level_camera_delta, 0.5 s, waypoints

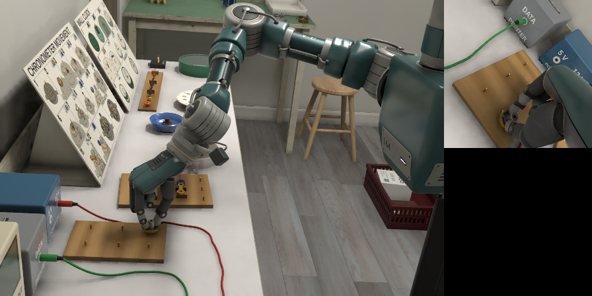R -96 590 900, -5 100 -3, -89 -6 -45, 2, tips 14 32 124, 18 55 126, 6 44 68, -10 40 61, -21 40 55. Camera 623, 3 43 90, 100 -8 0

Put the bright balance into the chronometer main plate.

R500492500500500500498t502515495i501486494m500500496r500501496l500501497
